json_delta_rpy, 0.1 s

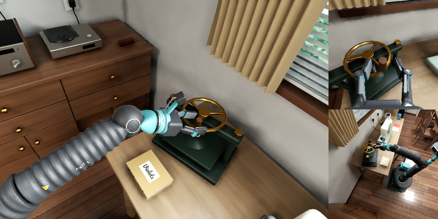R 29 -554 237, -21 -90 -38, -97 23 0, 57. Camera -238 -206 721, 55 -43 -72, -57 -82 6

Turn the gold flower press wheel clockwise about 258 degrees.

{"arm": {"position": {"x": 3.6, "y": 15.9, "z": 8.2}, "rotation": {"roll": 0.1, "pitch": 0.0, "yaw": -0.3}, "grip": 1.00}}
